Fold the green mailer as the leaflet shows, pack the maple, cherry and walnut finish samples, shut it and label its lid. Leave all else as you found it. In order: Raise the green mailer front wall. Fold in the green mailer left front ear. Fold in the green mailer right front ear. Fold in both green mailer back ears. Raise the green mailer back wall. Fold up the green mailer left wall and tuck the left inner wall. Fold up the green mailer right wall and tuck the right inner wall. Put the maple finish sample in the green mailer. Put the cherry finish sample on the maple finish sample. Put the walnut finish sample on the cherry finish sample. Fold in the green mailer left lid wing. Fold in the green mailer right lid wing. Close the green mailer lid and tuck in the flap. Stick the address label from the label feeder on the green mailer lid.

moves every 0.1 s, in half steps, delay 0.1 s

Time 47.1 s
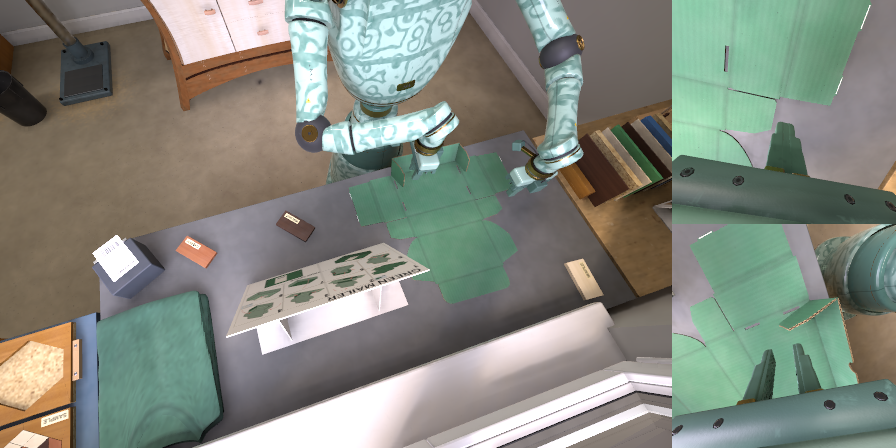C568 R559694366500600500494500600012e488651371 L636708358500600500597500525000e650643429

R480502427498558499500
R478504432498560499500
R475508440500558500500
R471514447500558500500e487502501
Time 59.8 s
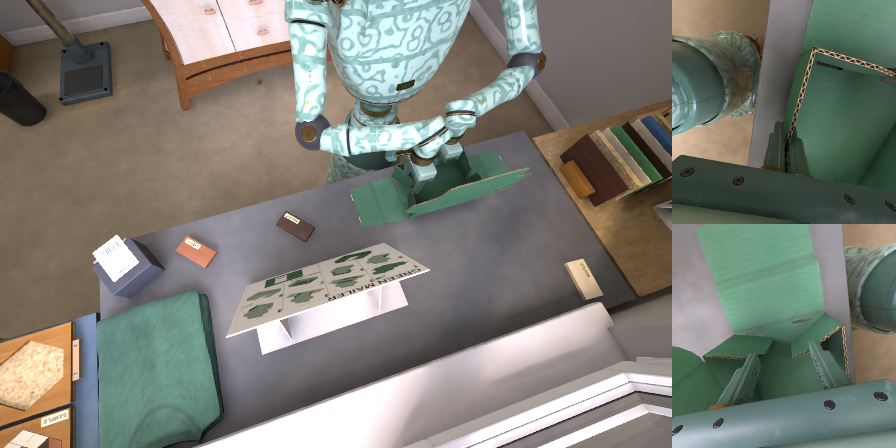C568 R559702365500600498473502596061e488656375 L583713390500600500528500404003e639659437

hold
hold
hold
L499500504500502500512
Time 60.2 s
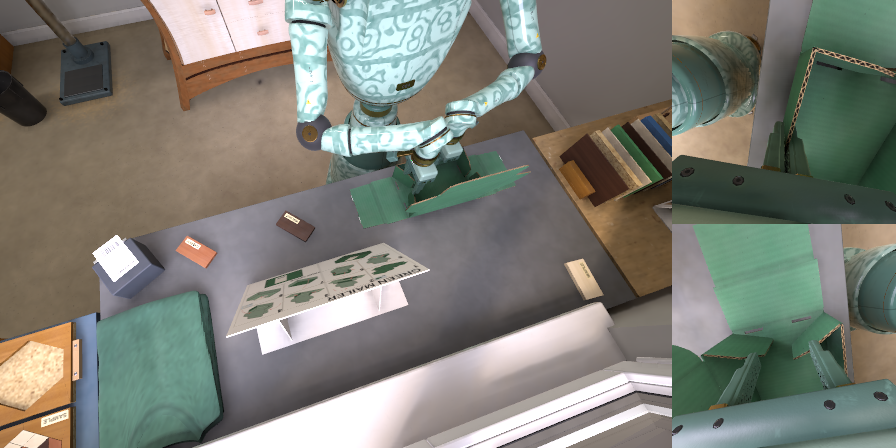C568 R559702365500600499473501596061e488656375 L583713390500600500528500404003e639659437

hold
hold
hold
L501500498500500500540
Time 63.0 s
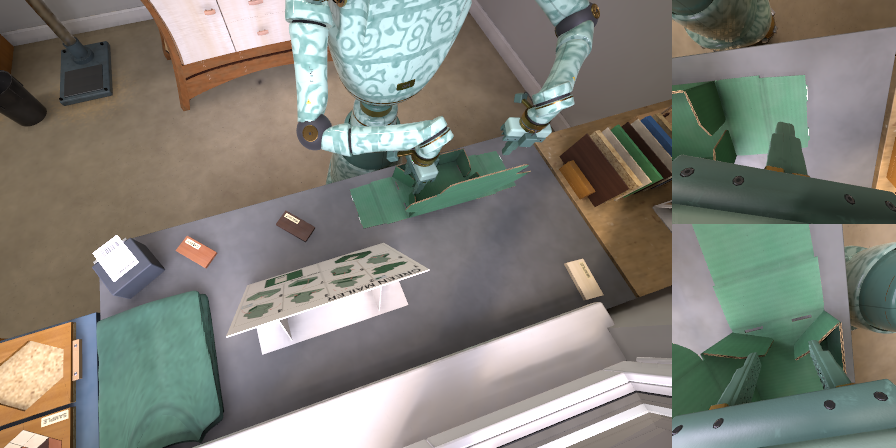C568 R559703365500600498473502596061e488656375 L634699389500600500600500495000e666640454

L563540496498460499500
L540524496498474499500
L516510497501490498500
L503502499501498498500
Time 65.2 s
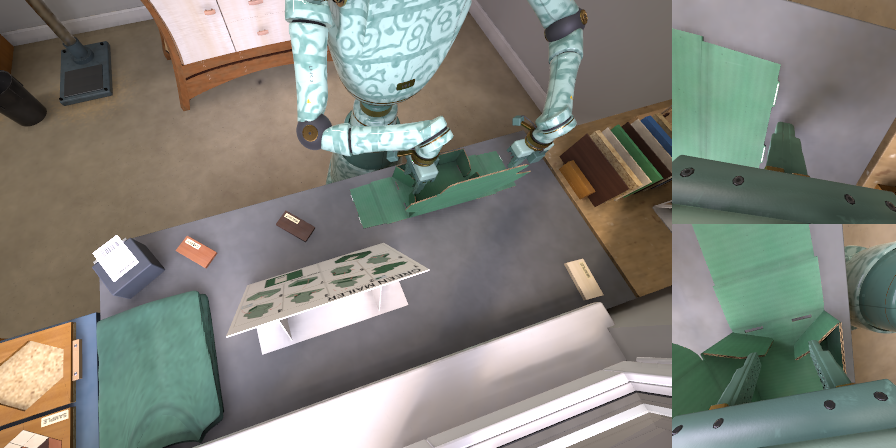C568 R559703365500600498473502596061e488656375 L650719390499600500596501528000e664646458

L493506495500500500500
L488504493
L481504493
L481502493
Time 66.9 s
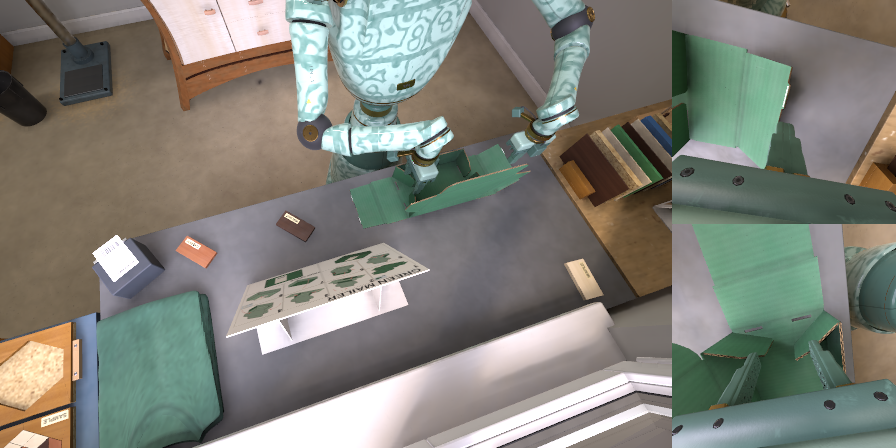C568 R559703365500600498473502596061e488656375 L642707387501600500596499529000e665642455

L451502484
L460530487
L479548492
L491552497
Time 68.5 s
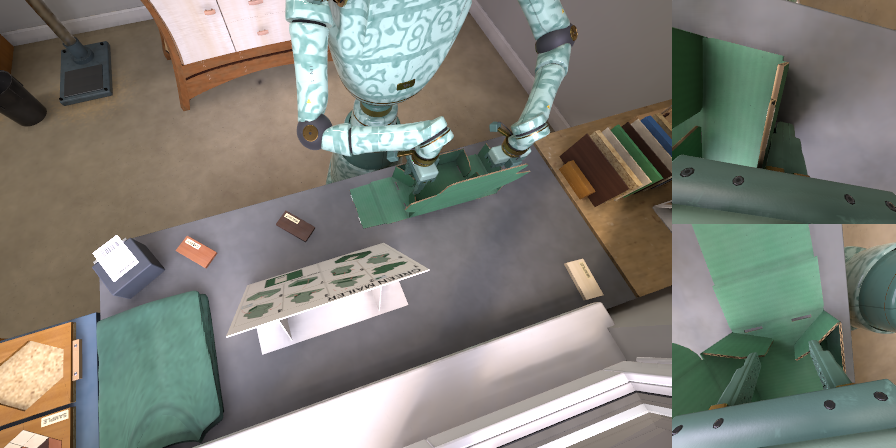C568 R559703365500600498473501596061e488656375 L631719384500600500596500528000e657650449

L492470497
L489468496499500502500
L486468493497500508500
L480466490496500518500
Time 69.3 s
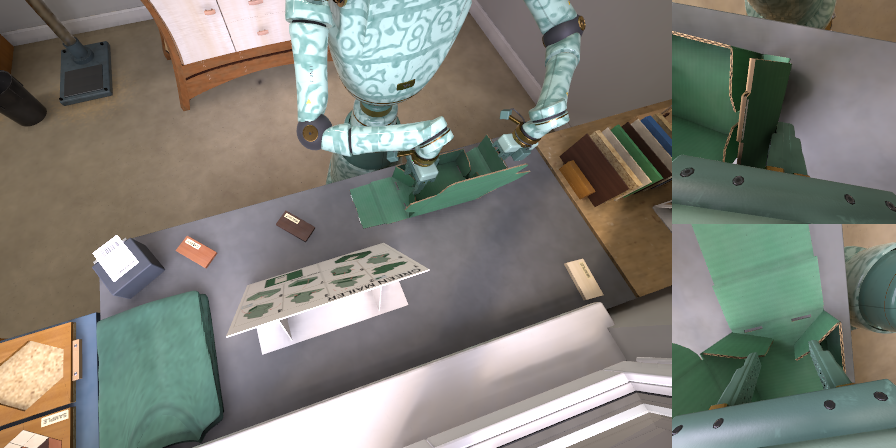C568 R559703365500600498473501596061e488656375 L623706381472596492592529527000e661647453

L454494485487500542500
L459498485491500531500
L474500490496500516500
hold
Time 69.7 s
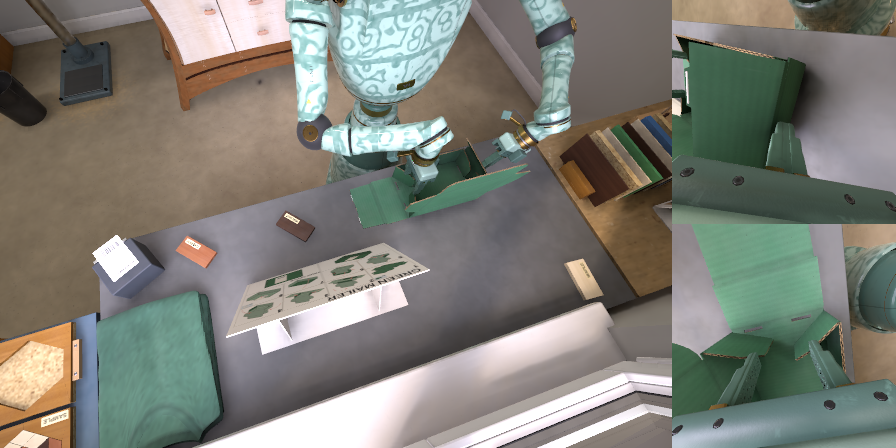C568 R559703365500600498473501596061e488656375 L614705379447583484580555523000e660650457

hold
hold
R497520497504500501500
R497520497510500502500
R497518497
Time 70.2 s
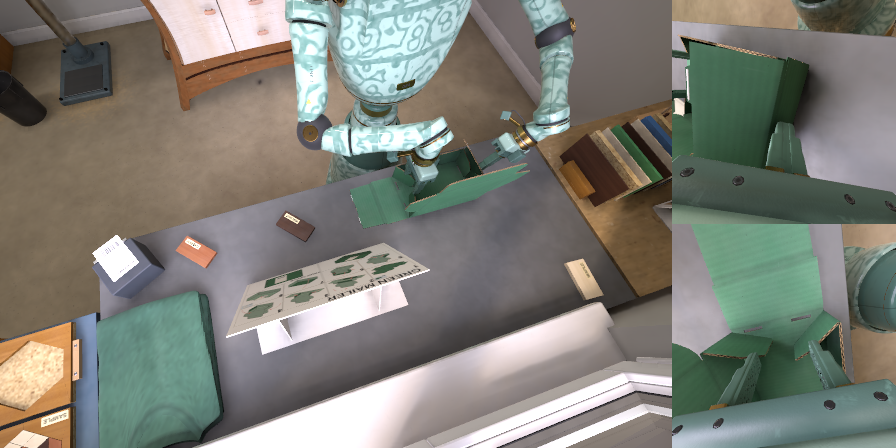C568 R559703366500600500472500596060e488656375 L614705379447583484580556523000e659651457

hold
hold
L518512503497500508500
L538522506497502514500e499510521
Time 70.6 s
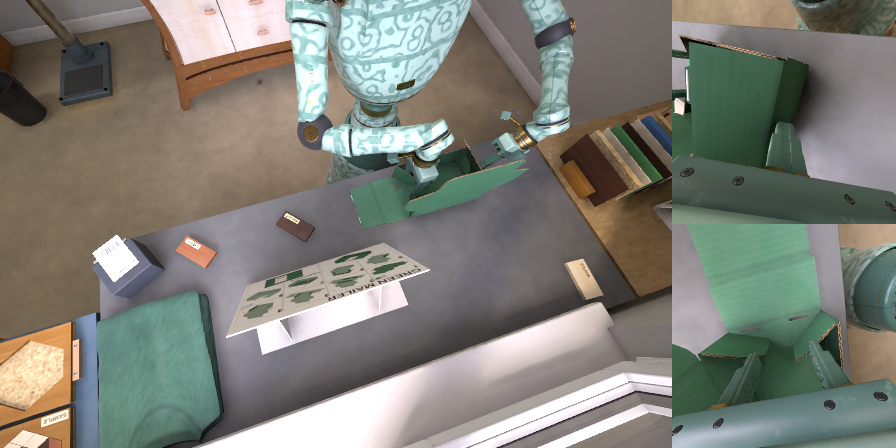C568 R560703366500600502472498596060e488656375 L614705379447583484580556523000e659651457

R496518494501502503500 L552526509496502518500e497510520
L560524511495500519510
L565512515495500519506
L561498514495500519516
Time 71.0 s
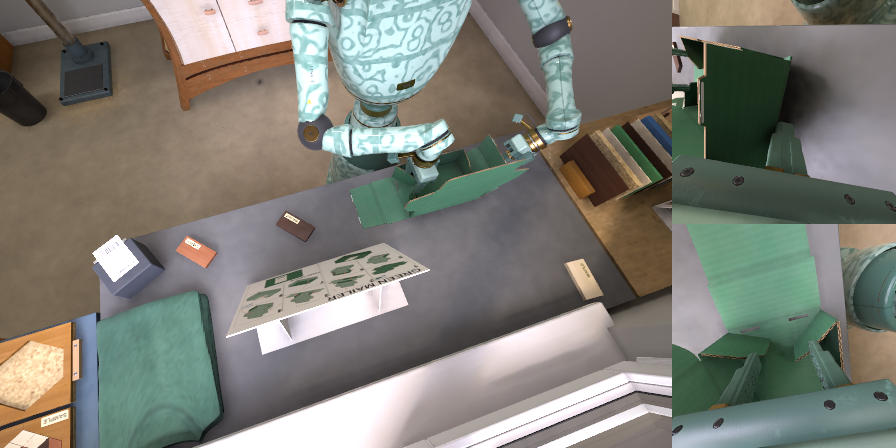C568 R560703366500600502473498596060e489656375 L624710381436575482572566521003e659652462

L531484507496500518500
L497474497497500514538
L466482487497500508500
L449494483
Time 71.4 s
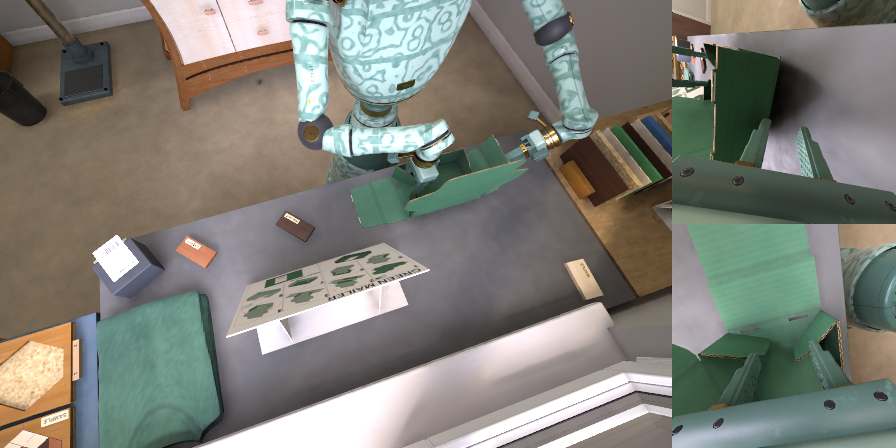C568 R560703366500600502473498596060e489656375 L631707383427565479562576518049e660651463

L446498484
L449494483503500499492
L454490485504500495500
L458486487503500491495
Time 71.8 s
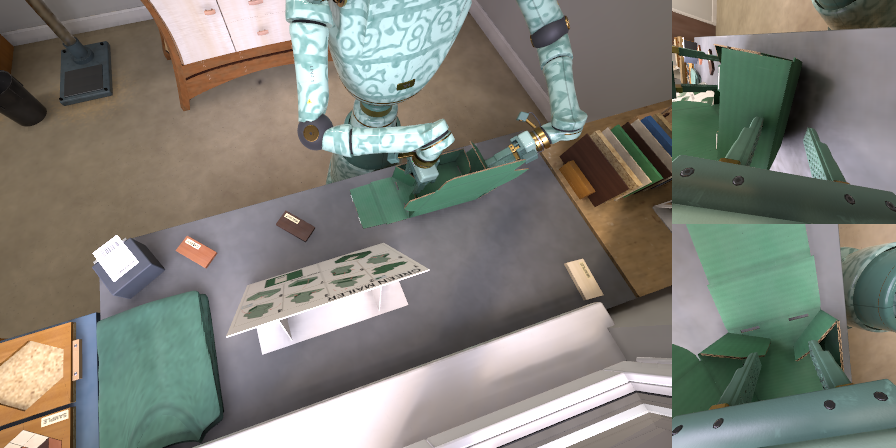C568 R560703366500600502473498596060e489656375 L620705380426564479561577518047e659653462

L458490487504500482500
L460496487508500473500
L464500489511502466500
L467504490512502462500
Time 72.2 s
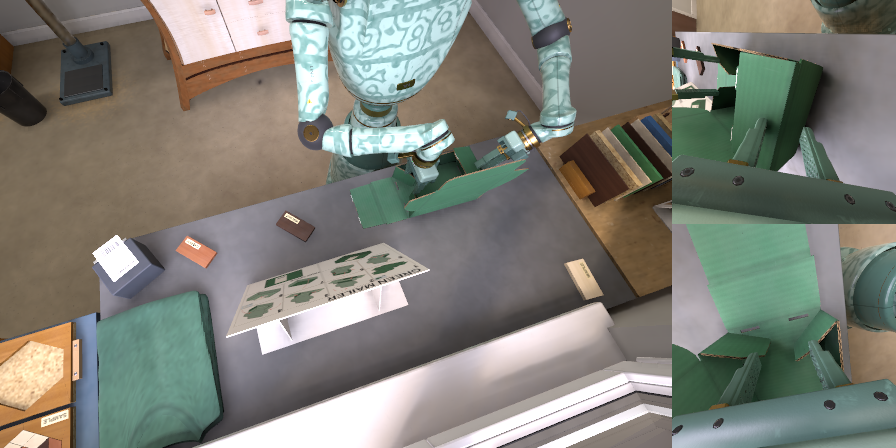C568 R560703366500600502473498596060e489656375 L611702377435574481571567521042e659652459

L475510493515500454500
L483516494516500446500
L491526495510500450500
R496516494 L501536496500498460500
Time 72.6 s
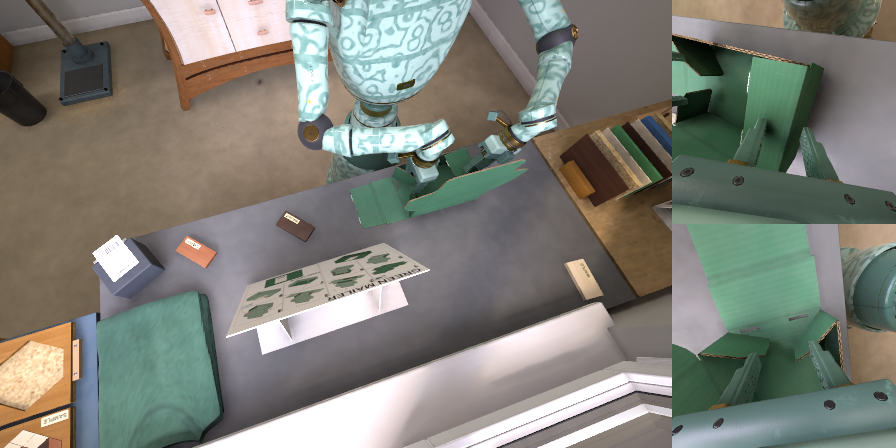C568 R560703366500600502473498596060e489656375 L606703376464593490589537526042e657649447

R495512496 L508542496482496463500e480526508
R497508497 L510538491463496463497
R498504499 L514528486454496464500
R499502502 L517518483453494466496
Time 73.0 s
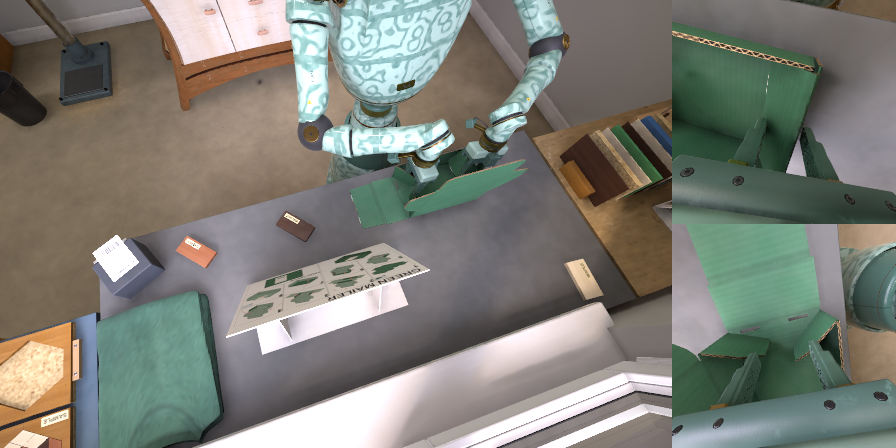C568 R560703366499600503473497596061e489656375 L607711375494597477596512526039e653654447

R500502500 L516516487465494474500
L514516490476496485500
L510518497488498491500
L508520501
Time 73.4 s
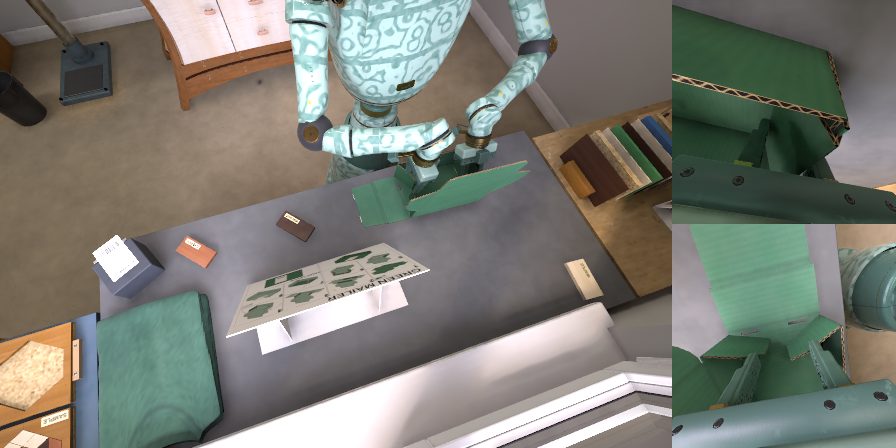C568 R559702366499600503473497596061e489655374 L609714372512587451596502527036e650659453

L506518500
hold
L506516500
hold
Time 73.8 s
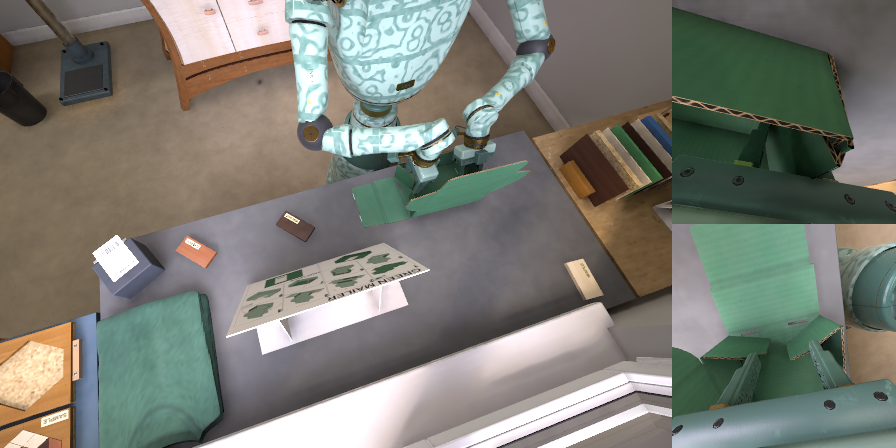C568 R559702366499600503473497596061e489655374 L609715372513586451596501527036e650659453

L506516500498500499464
L508514501
hold
L503512499
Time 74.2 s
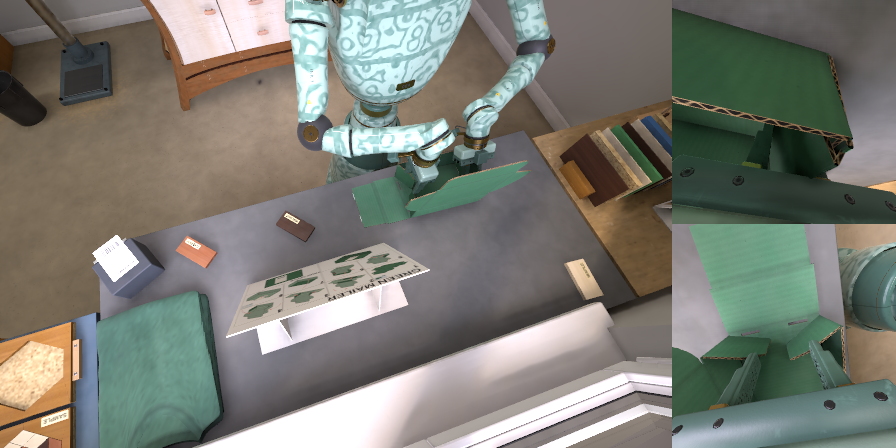C568 R559702366499600503473497596061e489655374 L609715372513586451596500527026e650659453

L503510499
hold
hold
hold
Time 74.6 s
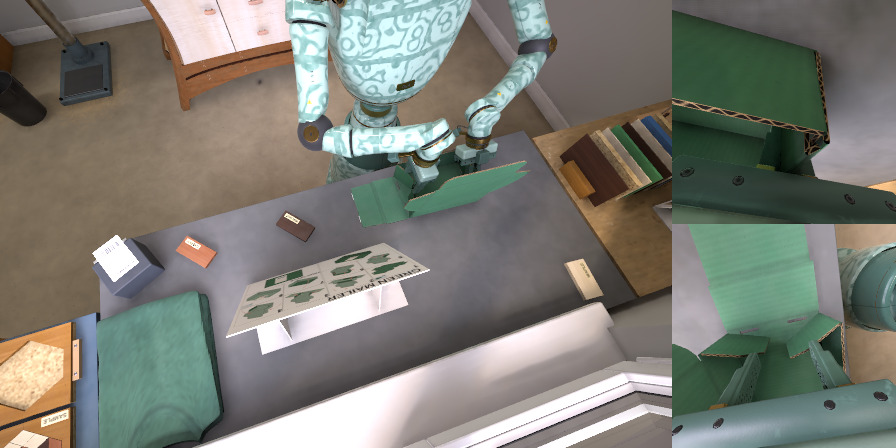C568 R559702366499600503473497596061e489655374 L611715372513586452596500526008e650659453

hold
L503514499496496500509
L503520499
L503522499498496499509
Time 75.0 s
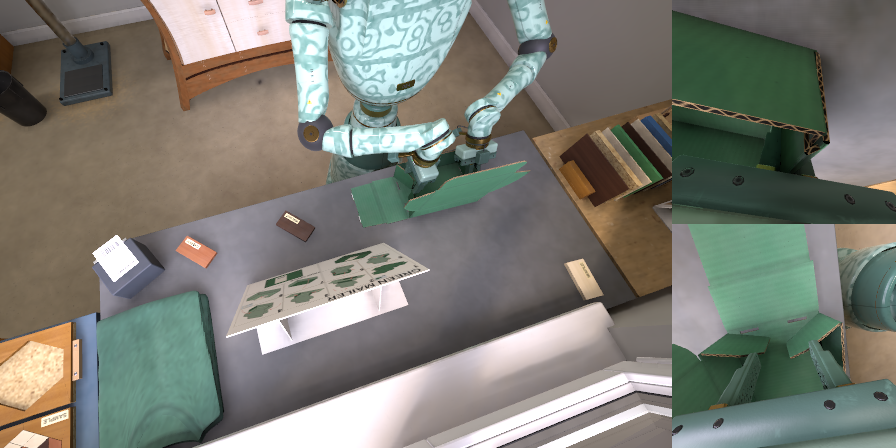C568 R559702366499600503473497596061e489655374 L611715372513586451596500526009e650659453

L502524501500498500509
hold
L503520499498500499510
L503520499496500499504
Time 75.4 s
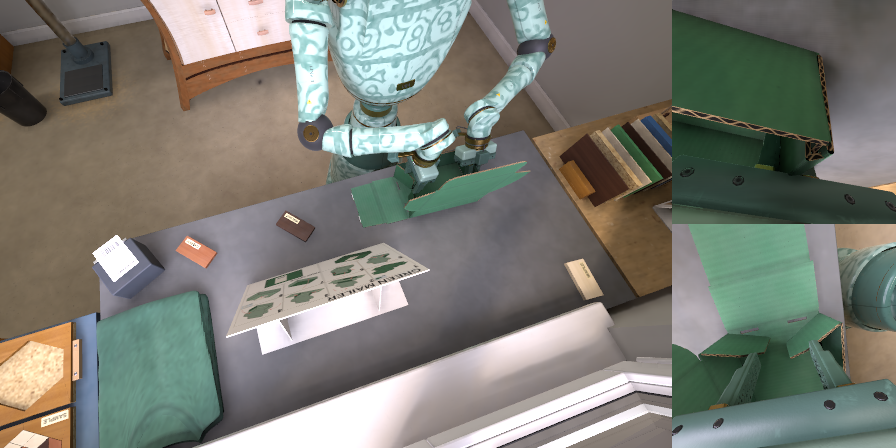C568 R559702366499600503473497596061e489655375 L611716372513586451596501528010e650659453

L503520499497500497497
hold
hold
L503520499496498499497
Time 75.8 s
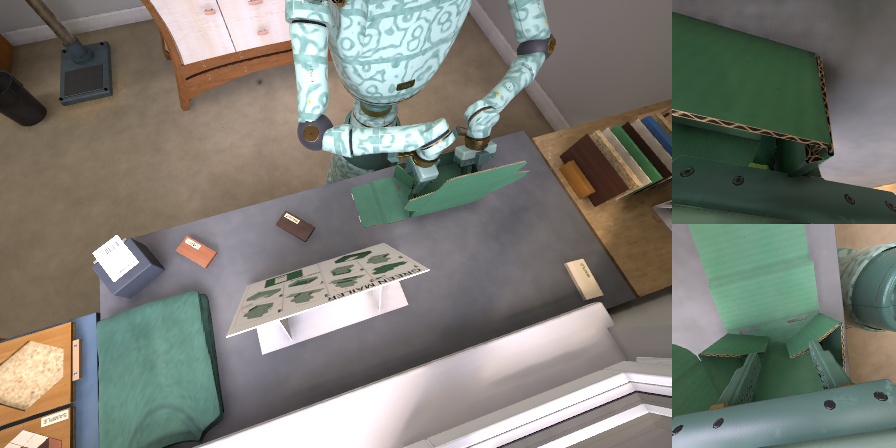C568 R559702366499600503473497596061e489655375 L611716372513587452596500527017e650659453

hold
hold
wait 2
L503508499
L501498498
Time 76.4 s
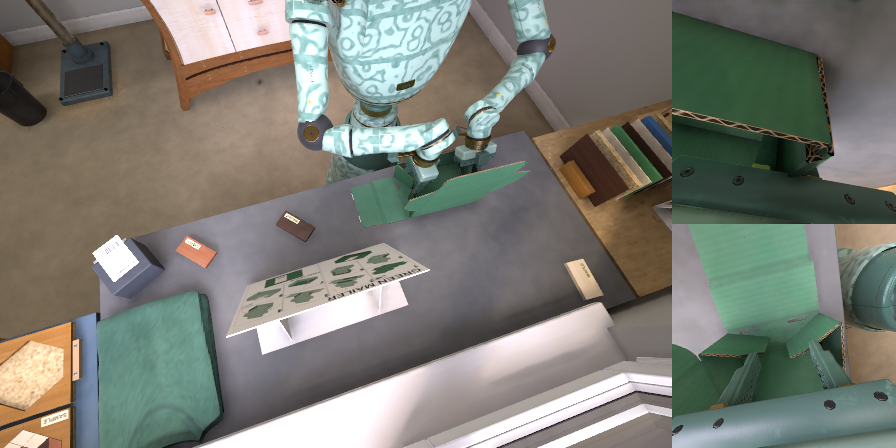C568 R559702366499600503473497596061e489655374 L610717372513587452596501527014e650659453

R500506500 L501498498494500498500
R500506500500500500497
R500508500502500501500
R500508500502500501496
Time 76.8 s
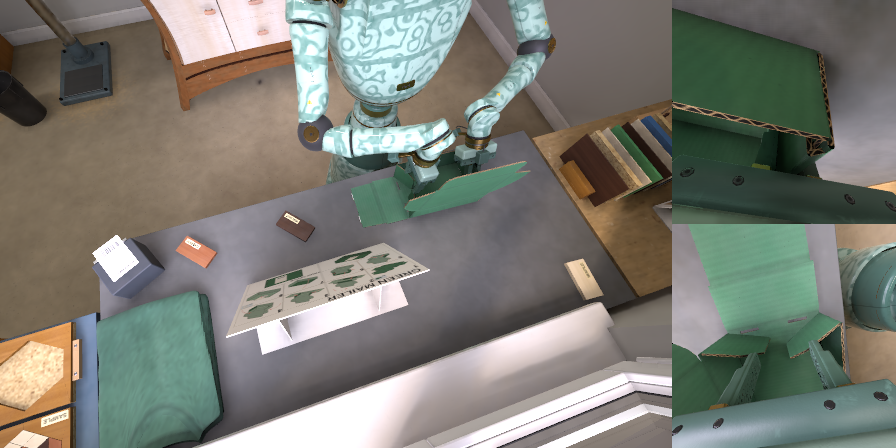C568 R559702366499600503473497596058e489655374 L610716372513586451596501527014e650659454

R500508500502500501500
R499508502
R499508502502500501497
hold
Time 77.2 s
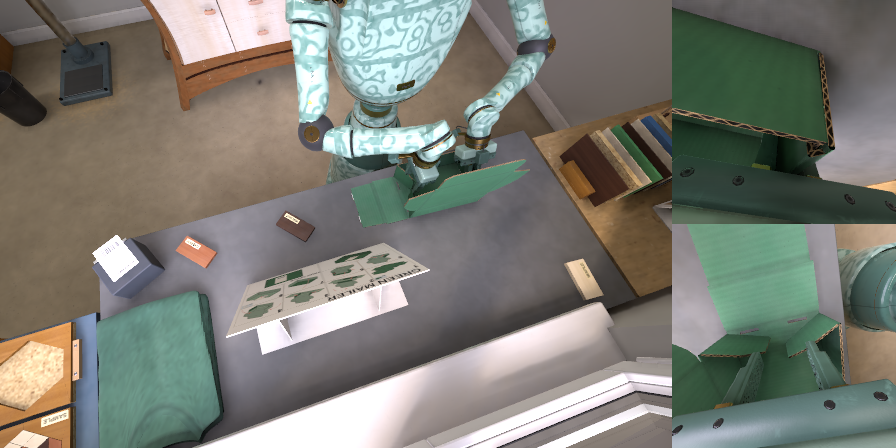C568 R560703366499600504473496596054e489655374 L610716372514586451596501527014e650659454

hold
hold
L502506501500500500486
L500508500
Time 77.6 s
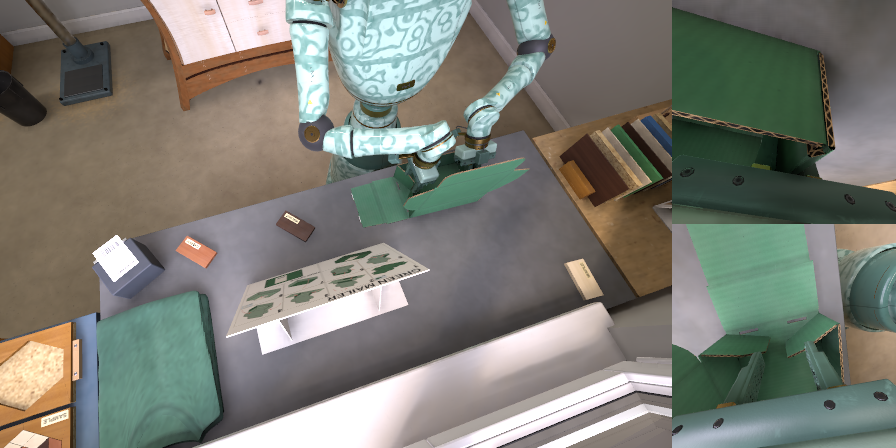C568 R560703366498600505473495596051e489655374 L610716372513586451596501527013e650659454

L500508500
L500510500
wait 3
L500516500500498500509
L502520501
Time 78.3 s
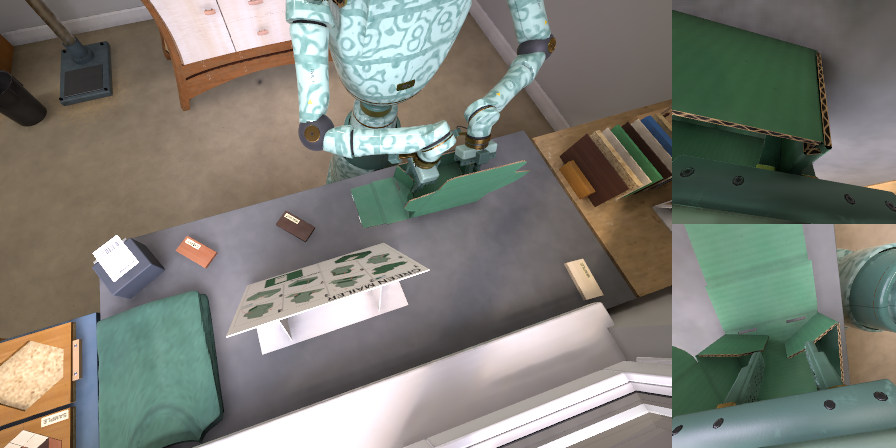C568 R560703366498600505473495596051e489655374 L611716372513586451596500527009e650659454

L502522501498498499509e498502499
R498508499 L502524501
hold
L502522501498500499510
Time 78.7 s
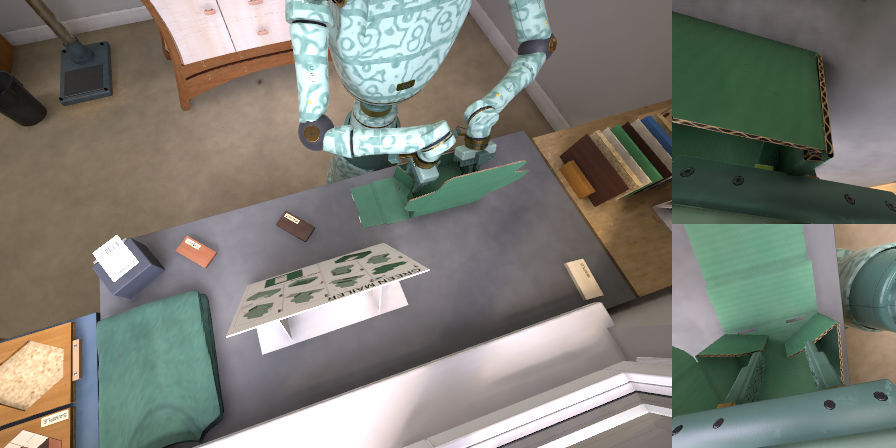C568 R560703366499600505473495596051e489655374 L611716372513586451596501527010e650659453

L503522499498500499504
hold
hold
hold
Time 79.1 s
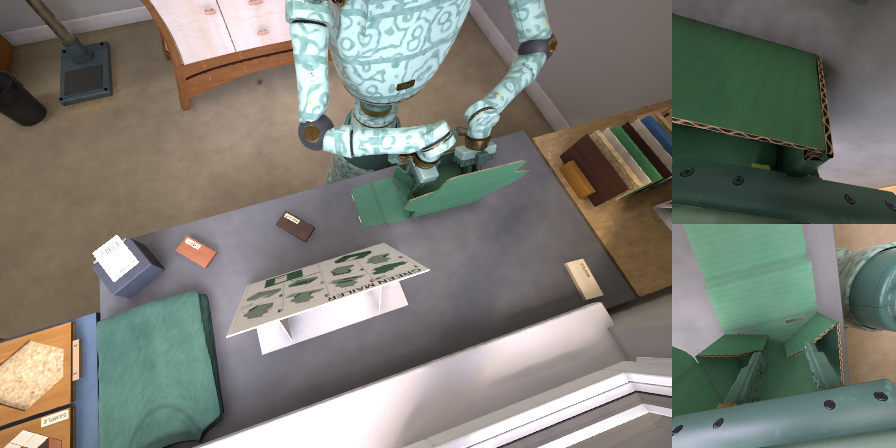C568 R560703366499600505473495596051e489655374 L610717372513587452596501527014e650658453

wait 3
L504520500494498498497
L504518500494498498496
hold
L503516499494500498497
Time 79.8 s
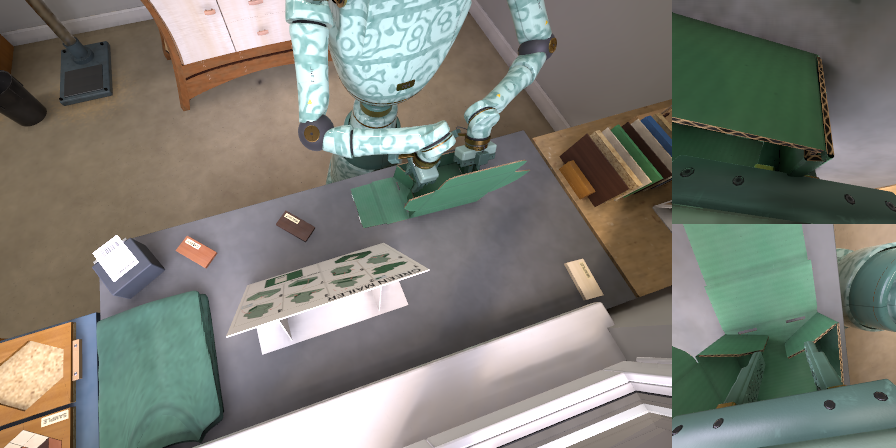C568 R560703366499600505473495596050e489655374 L610717372513587452596501528010e650659453

L503510499
L503506499
L503504499
hold
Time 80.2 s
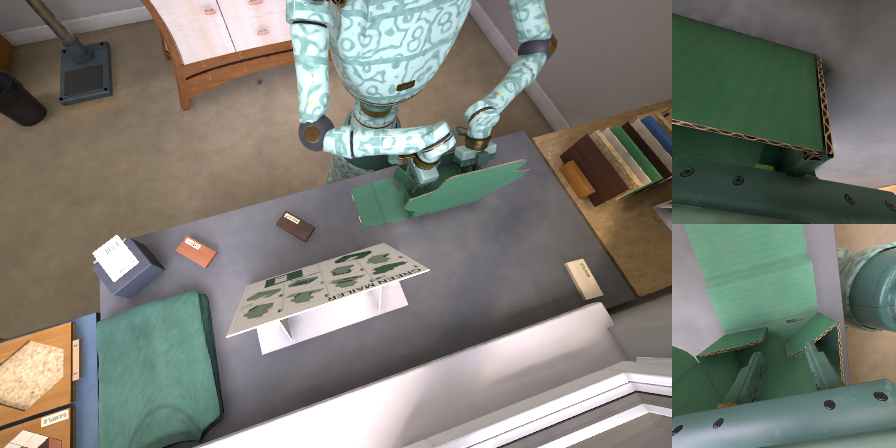C568 R560703366499600505473495596051e489655374 L610717372513587452596501527009e650659453

hold
hold
hold
hold
hold
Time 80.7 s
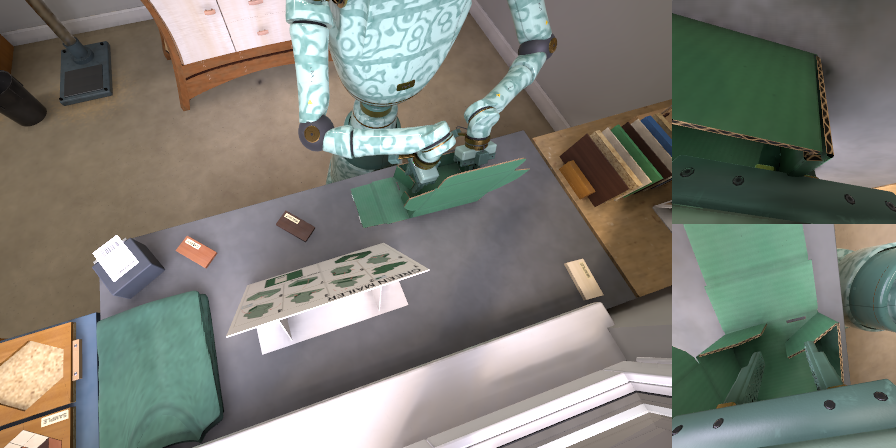C568 R560703366499600505473495596051e489655374 L610717372513587452596501527009e650659453

R497508501506500502500
R499510502509500503500
R499510502508500503500
hold
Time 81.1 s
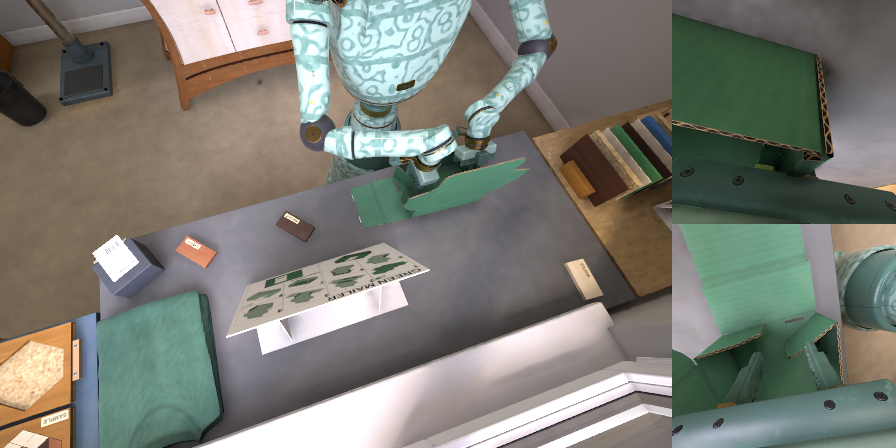C568 R560703366497599510474490596051e490655374 L610717372513587452596501527009e650659453

hold
R499494497494500498500e496504505
R498484495490500498509e493502502
R490482488488500498500
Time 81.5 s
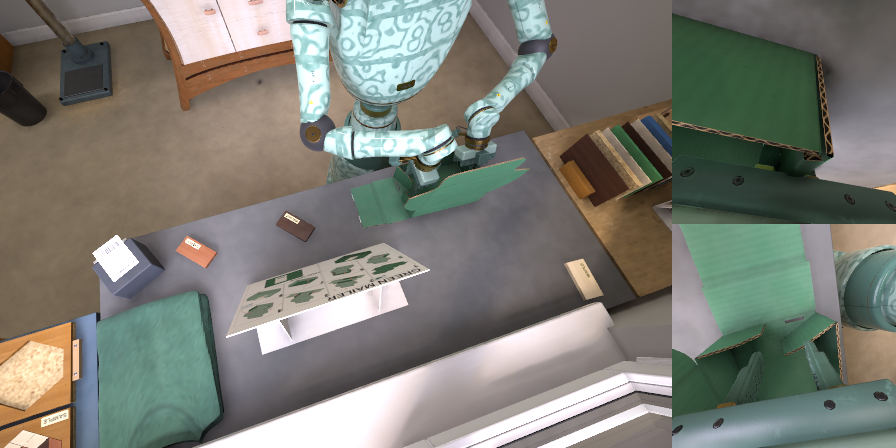C568 R560702366498600508474492596051e490655374 L610717372513587452596501527009e650659453

R479490482488500498506
R475498480492500497500
R478504483494500498504
R488510491
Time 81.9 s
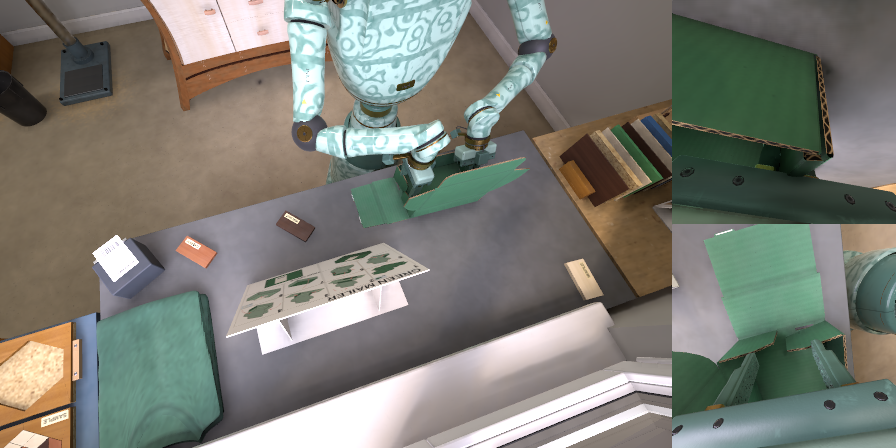C568 R555700362500600501474499596070e485655374 L611717372513587452596501527009e650659453

R495512496498500499497
R500512500500500500500
R500512500500500500496
R500514500
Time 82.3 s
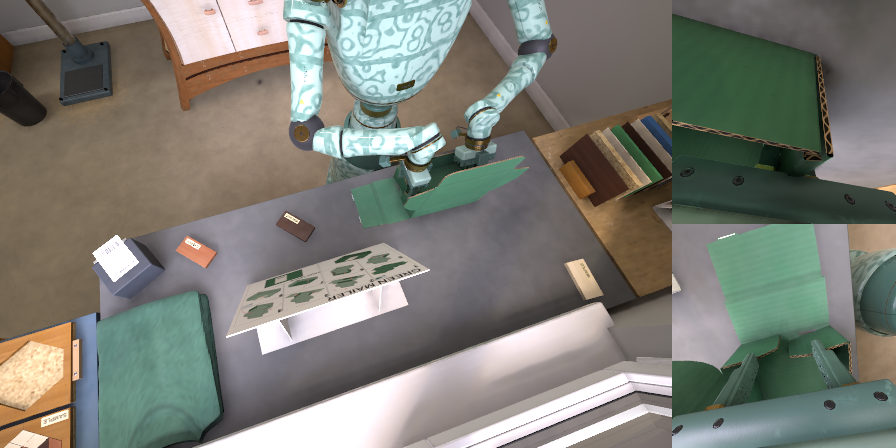C568 R554702361500600499474501596062e483656375 L611717372513587452596501527009e650659453

R500514500
R500516500501500503500
hold
hold
